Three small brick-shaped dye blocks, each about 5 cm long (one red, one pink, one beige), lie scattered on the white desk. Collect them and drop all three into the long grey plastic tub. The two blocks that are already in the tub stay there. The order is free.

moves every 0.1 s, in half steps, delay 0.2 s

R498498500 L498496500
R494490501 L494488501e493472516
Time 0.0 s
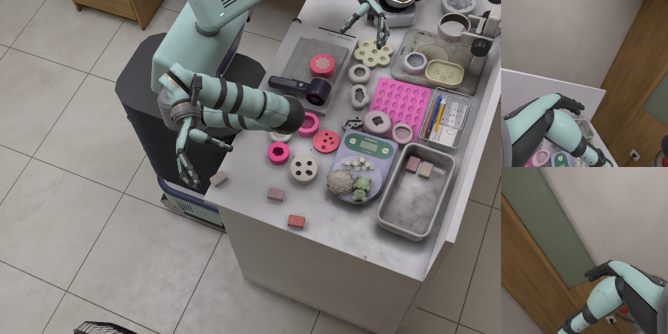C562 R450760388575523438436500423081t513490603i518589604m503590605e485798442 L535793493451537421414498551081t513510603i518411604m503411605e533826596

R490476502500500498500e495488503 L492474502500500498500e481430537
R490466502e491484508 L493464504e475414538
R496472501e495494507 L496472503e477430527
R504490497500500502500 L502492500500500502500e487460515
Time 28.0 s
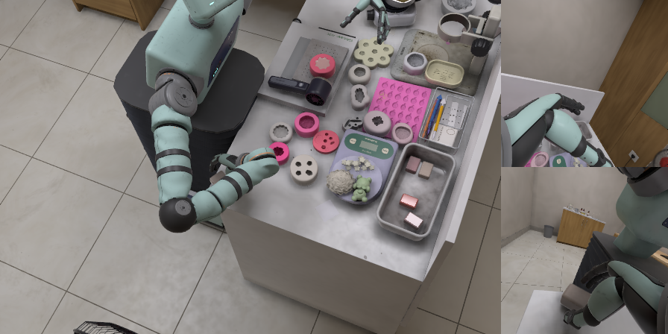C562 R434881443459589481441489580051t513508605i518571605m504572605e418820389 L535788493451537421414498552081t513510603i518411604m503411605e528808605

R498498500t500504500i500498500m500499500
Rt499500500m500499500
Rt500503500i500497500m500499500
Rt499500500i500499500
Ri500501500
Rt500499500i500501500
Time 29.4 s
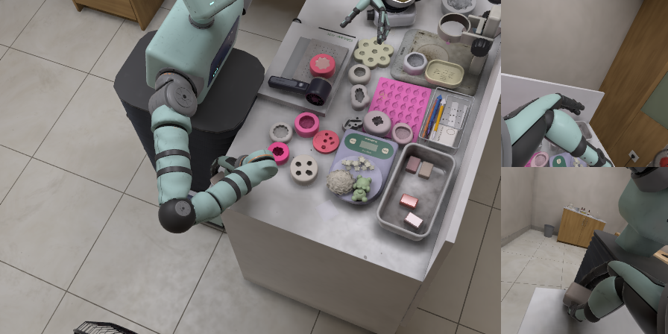C562 R433883443459589481441490580029t513518605i518559606m504559605e418820389 L535788493451537421414498552081t513510603i518411604m503411605e528808605

Rt502518495i499491497m500498498
Rt501516496
Rt501516496i500488497m500494499
hold
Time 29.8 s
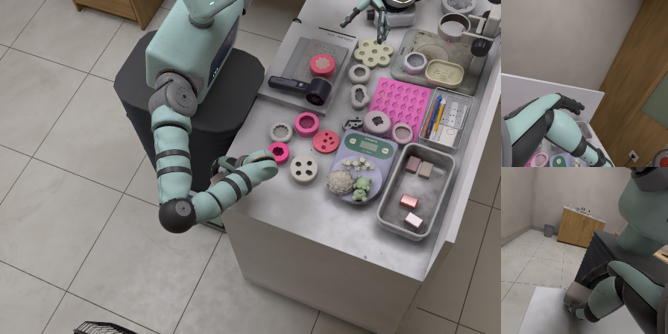C562 R433883443459589481441490580028t513520604i517560605m504561605e418820389 L535788493451537421414498552081t513510603i518411604m503411605e528808605

hold
R498480500
R498462500
R504442501500498500500
R515426501500494500500
R531422500500482500500
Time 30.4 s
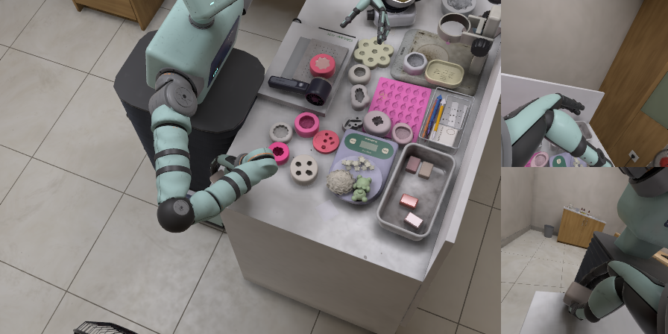C562 R433879443459589481441490580027t513520604i518559605m504560605e417818389 L535788493451537421414498552081t513510603i518411604m503411605e528808605

R546426497500472500500
R555442497500466500500
R557458499498464500500
R559470498498462500500
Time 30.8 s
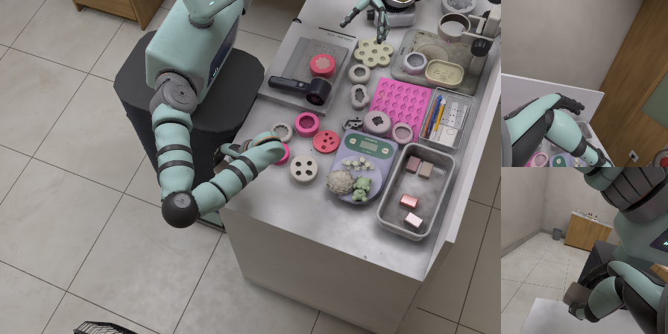C562 R440863442463590476431490572027t513520604i518559605m504560605e423812389 L535788493451537421414498552081t513510603i518411604m503411605e528808605

R559476498498462500500
R558482496498464498500
R560486496498464498500
R560488496498462498500
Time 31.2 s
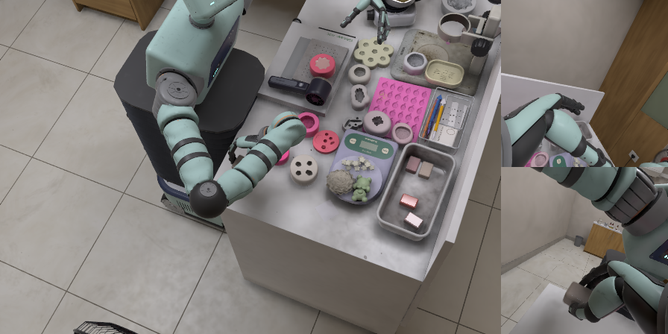C562 R452857441469589467416490553027t513520604i518559605m504560605e440808394 L535788493451537421414498552081t513510603i518411604m503411605e528808605

R560492496498462498500
R560494496500462498500
R560496496500462498500
R560498496498464498500
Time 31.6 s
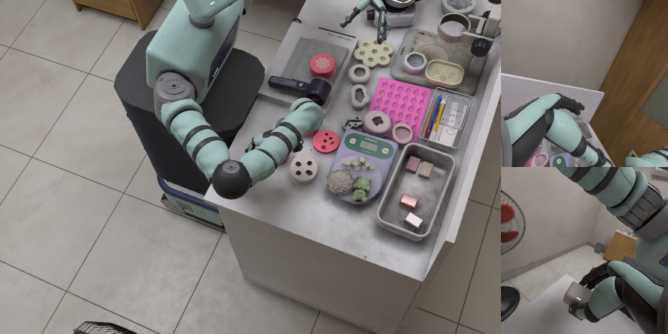C562 R468854439481589458403491524027t513520604i518559605m504560605e454799402 L535788493451537421414498552081t513510603i518411604m503411605e528808605

R562498493498464498500
R562496493500462498500
R560496494499462496500
R560498494499462496500
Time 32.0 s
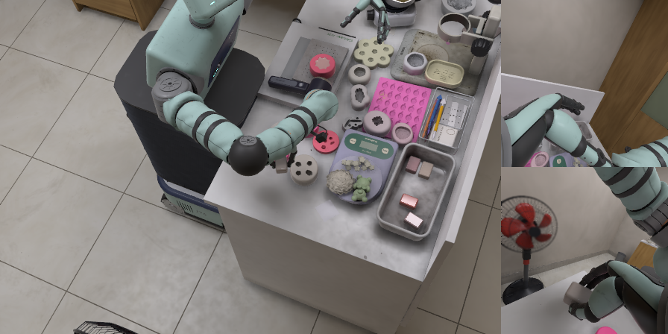C562 R482854438493589454400491497027t513520604i518559605m504560605e464790412 L535788494451537421414498552081t513510603i518411604m503411605e528808605

R560498494500462498500
R562498493500462498500
R562498493500462498500
R560498492500462498500
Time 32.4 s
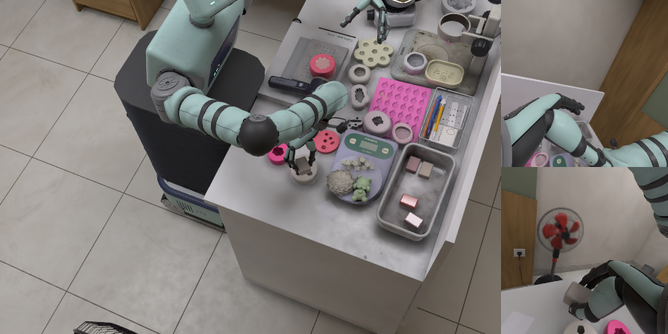C562 R497854436507588454405491469027t513520604i518559605m504560605e470784422 L535788494451537421414498552081t513510603i518411604m503411605e528808605

R560498492500462498500
R560498492500462498500
R562498493499462496500
R562498492499462496500
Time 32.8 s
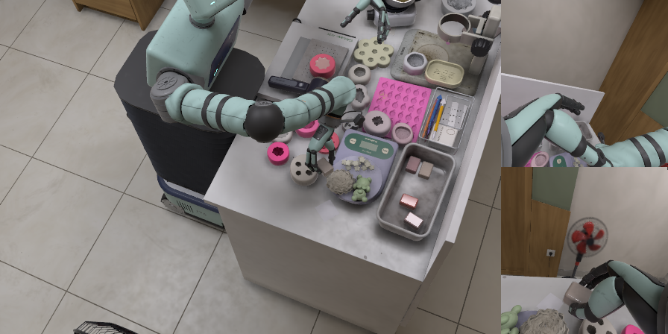C562 R511854435520588457418491444027t512520604i518559605m504560605e473782428 L535788494451537421414498552081t513510603i518411604m503411605e528808605

R560500492500462498500e506514501
R562500492500462498500
R562500492500462498500
R562498492500462498500
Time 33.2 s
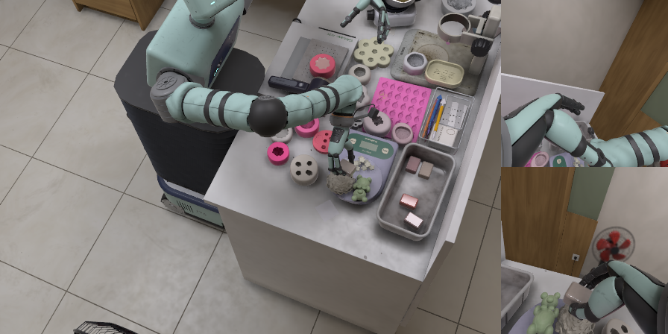C562 R526854433532588463437491423027t512520604i518559605m504560605e475782431 L535788494451537421414498552081t513510603i518411604m503411605e528808605

R560502492500462498500
R562502492502460498500
R561502490502462498500
R561504490499462496500
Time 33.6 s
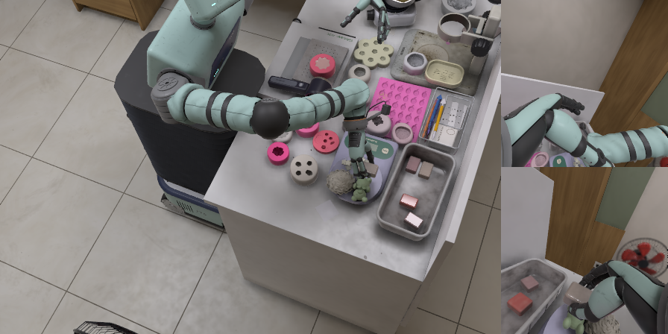C562 R541854431541587473461490409027t512520604i518559605m504560605e476785431 L535788494451537421414498552081t513510603i518411604m503411605e528808605

R562506492499462496500
R565508491502462498500
R571508489502464498500
R571510489502472498500
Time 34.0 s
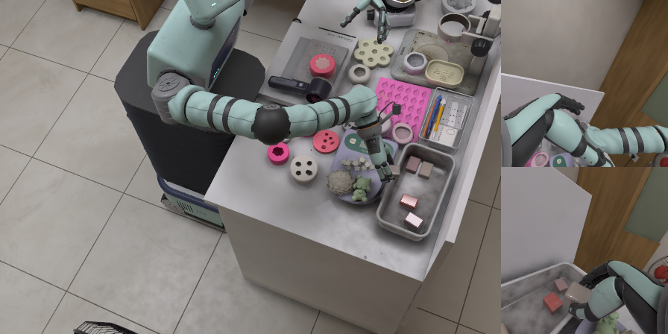C562 R555855430547587485488489401027t512520604i518559605m504560605e477789429 L535788494451537421414498552081t513510603i518411604m503411605e528808605

R567510490502480498500
R552510494
R532508496
R514504499
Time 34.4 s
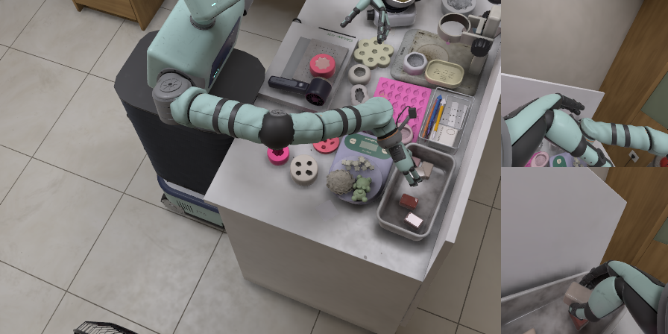C562 R572857428549587495509490401027t512520604i518559605m504560605e480798432 L535788494451537421414498552081t513510603i518411604m503411605e528808605

hold
R496498499500498498500
hold
Rt502516496m500494498
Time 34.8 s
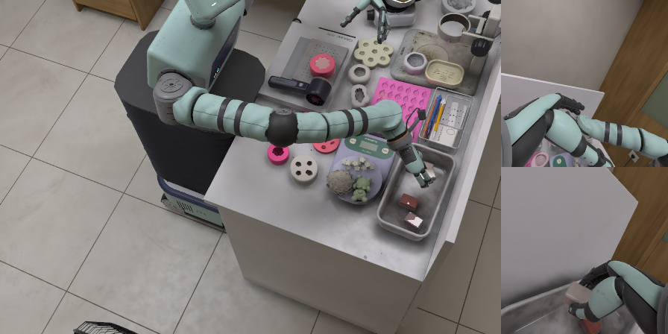C562 R577859427550587496510490401027t512520604i518559605m504560605e482802435 L535788494451537421414498552081t513510603i518411604m503411605e528808605

hold
hold
hold
hold
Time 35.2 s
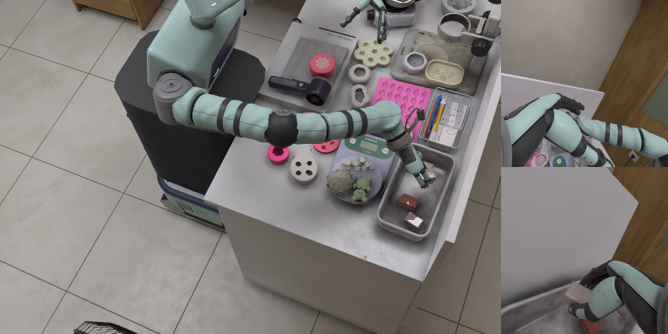C562 R577859427550587496511489401027t513520604i518559605m504560605e482802435 L535788494451537421414498552081t513510603i518411604m503411605e528808605

R495496497
hold
hold
hold
R498508502
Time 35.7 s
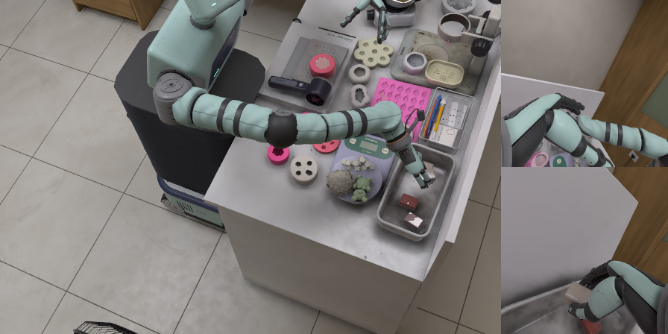C562 R576859427550587496511489401027t513520604i518559605m504560605e482802434 L535788494451537421414498552081t513510603i518411604m503411605e528808605

R500524502
R502540502
R502552502
R505556503
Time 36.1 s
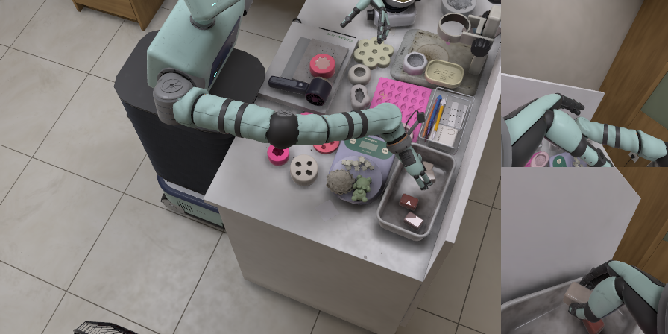C562 R577863427550587496511489401027t513520604i518559605m504560605e483804435 L535788494451537421414498552081t513510603i518411604m503411605e528808605

R504554501
R502546500
R500536500t501512497i499491498m500496498
R498524500t500504499i500497499m500498499
